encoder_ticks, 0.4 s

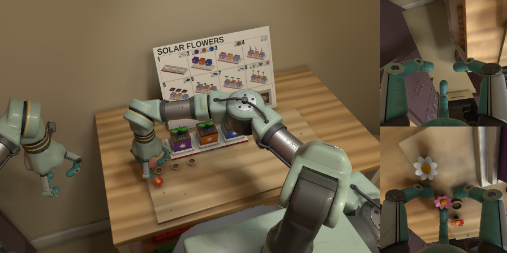R joints 95 -12 -103 59 -108 96 1, 514 141 13, -1 0 -100, -77 -64 1, 42, tips 0 -29 133, 25 14 133, -25 14 133. L joints 115 65 -103 104 -118 120 -74, 447 387 146, 0 -1 -100, 30 -95 1, 42, tips 0 29 133, 25 -14 133, -25 -14 133. Torso joints 328. Base. Camera -115 177 847, 66 -18 -73, -29 -96 -3
3123,1908,877,2723,819,3145,2061,42,0,-29,133,25,14,133,-25,14,133,3360,2783,877,3228,706,3409,1202,42,0,29,133,25,-14,133,-25,-14,133,328,0,0,2048

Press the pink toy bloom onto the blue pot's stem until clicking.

3123,1908,877,2724,818,3144,2062,30,0,-23,133,20,12,133,-21,12,133,3360,2783,877,3228,706,3409,1202,42,0,29,133,26,-15,133,-26,-15,133,328,0,0,2048
